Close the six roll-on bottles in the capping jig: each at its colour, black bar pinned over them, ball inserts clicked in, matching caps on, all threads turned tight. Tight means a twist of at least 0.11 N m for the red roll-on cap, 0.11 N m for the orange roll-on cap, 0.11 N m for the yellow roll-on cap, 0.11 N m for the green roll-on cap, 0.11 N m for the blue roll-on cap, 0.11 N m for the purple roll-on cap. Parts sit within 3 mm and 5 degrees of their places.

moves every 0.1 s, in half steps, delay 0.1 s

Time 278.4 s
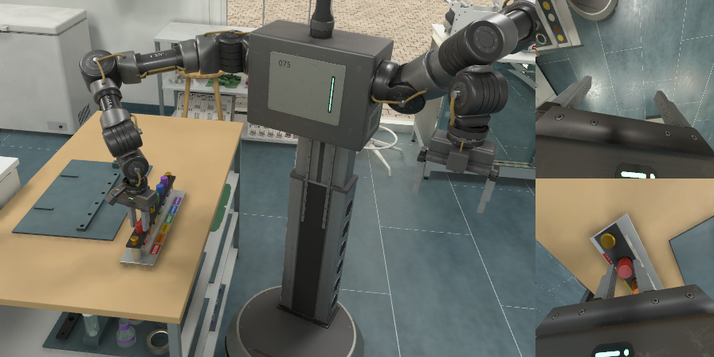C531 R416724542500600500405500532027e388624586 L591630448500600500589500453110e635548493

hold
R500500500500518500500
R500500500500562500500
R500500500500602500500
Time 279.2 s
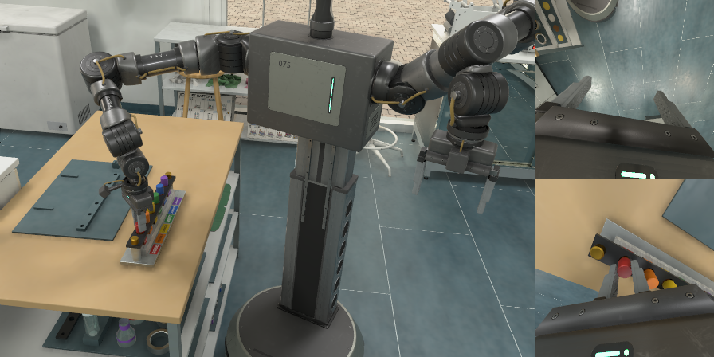C531 R416724542500600500450500587023e388626587 L591630448500600500589500453110e634548493

R499502502500622500500e501506503
R499502502500622500500
R499500502500622500500
R500500500500624500500
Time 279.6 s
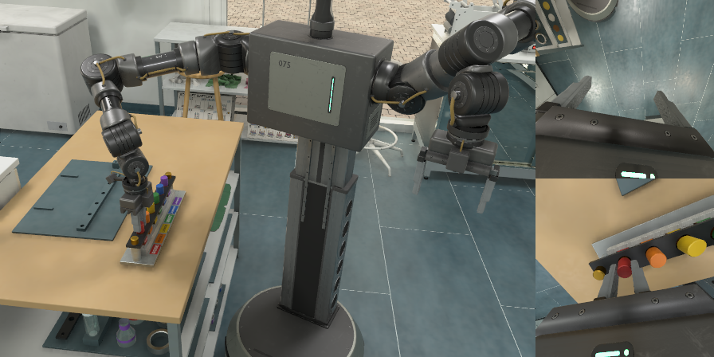C531 R416725542500600499533501594023e388628589 L591630448500600500589500453110e634548493

R500502500500622500500
R500500500501624498500
R500500500501622498500e502508501
R500500500501618498500
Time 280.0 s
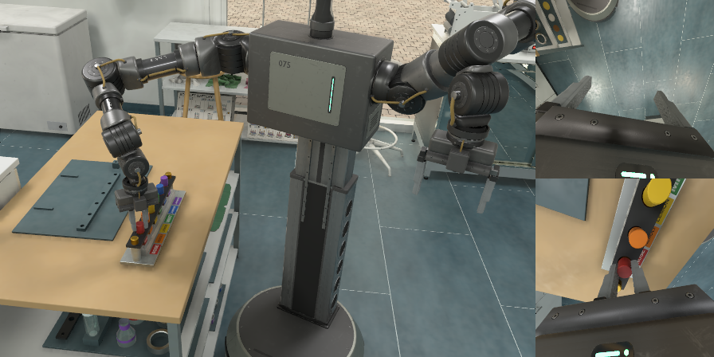C531 R416725542500600499593501536023e388631590 L591630448500600500589500453110e634548493

R502500501500602500500
R502500501500586500500e501502498
R502500501500566500500
R502500501501544498500
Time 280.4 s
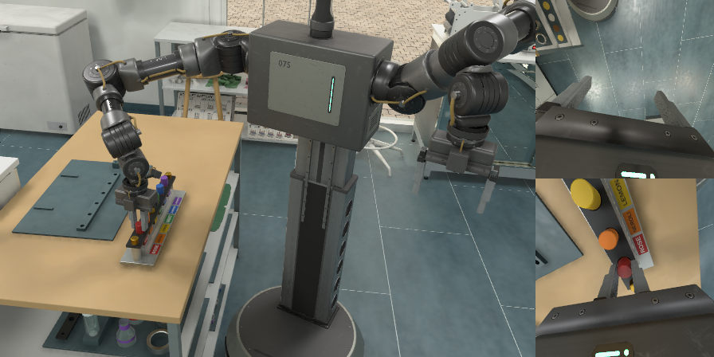C531 R416725542499600500593501464023e388632590 L591630448500600500589500453110e634548493

R500500500501522498500
R500500500
hold
hold
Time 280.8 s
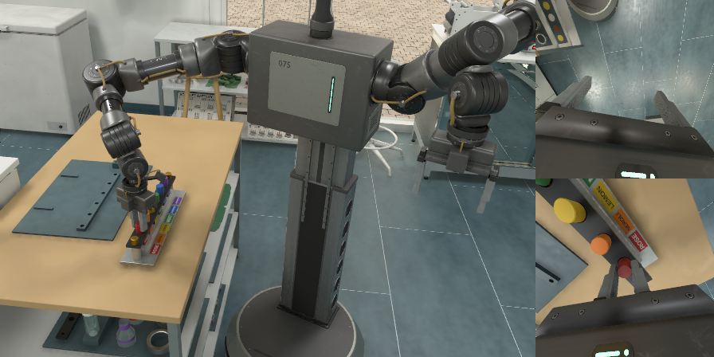C531 R416725542500600501584500446023e388632590 L591630448500600500589500453110e634548493

R500500500500502500510
hold
hold
hold
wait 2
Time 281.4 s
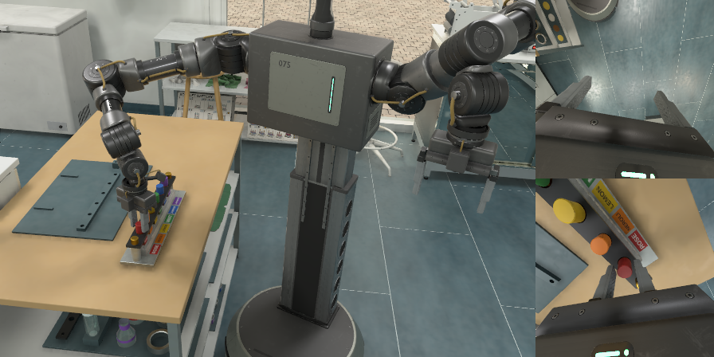C531 R416725542500600501584500446033e388632590 L591630448500600500589500453110e634548493

R502492501
R502474501
R494456506e490460508
R480444521e484440526
R465438542500500500537e482432548
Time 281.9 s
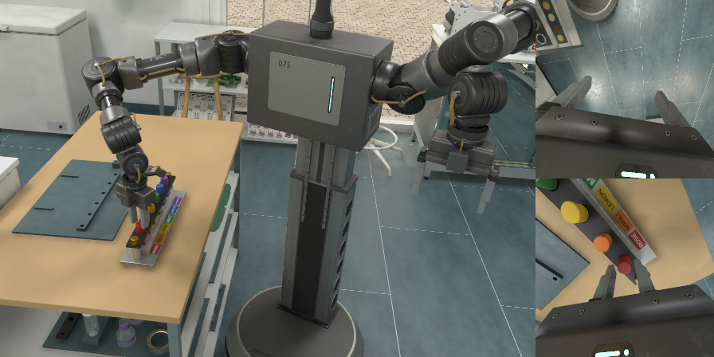C531 R415720542500600500584500446033e388629590 L591630448500600500589500453110e634548493

R448436562e482444583
R439440573e486446595
R442450572e493458592
R453466558e500474577
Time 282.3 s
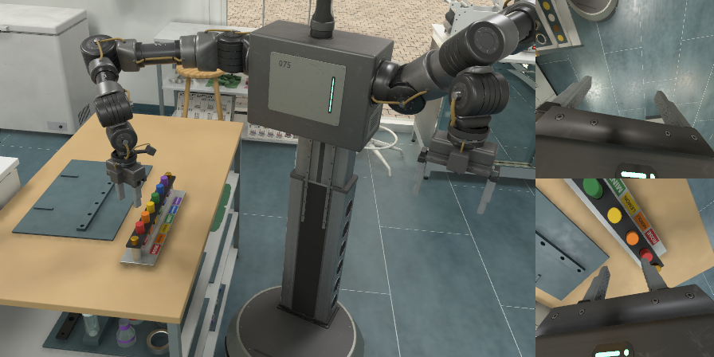C531 R406707553500600500584500446062e384616605 L591630448500600500589500453110e634548493

R464484539e504490554
R478496524
R489500510
hold
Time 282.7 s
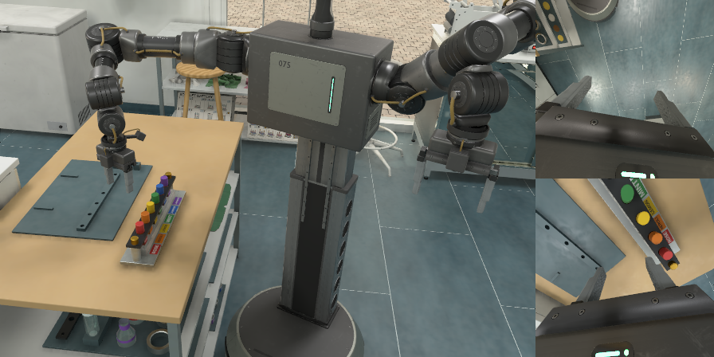C531 R398703562500600500584500446070e384613617 L591630448500600500589500453110e634548493

hold
hold
hold
R500500500
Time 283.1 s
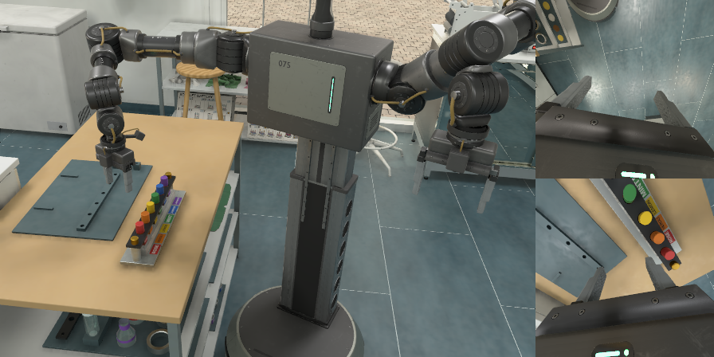C531 R398703563500600500584500446070e384613617 L591630448500600500589500453110e634548493

hold
hold
hold
hold
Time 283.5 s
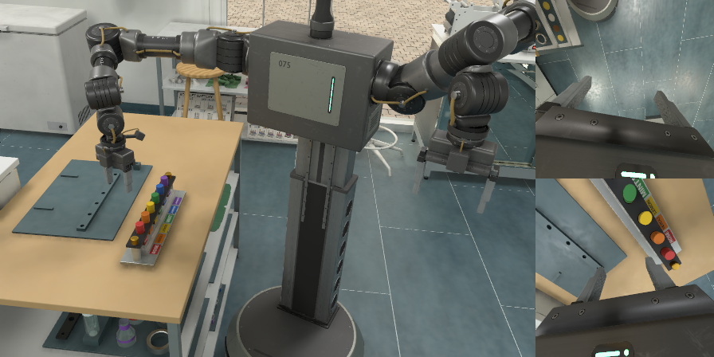C531 R398703563500600500584500446070e384613617 L591630448500600500589500453110e634548493

done
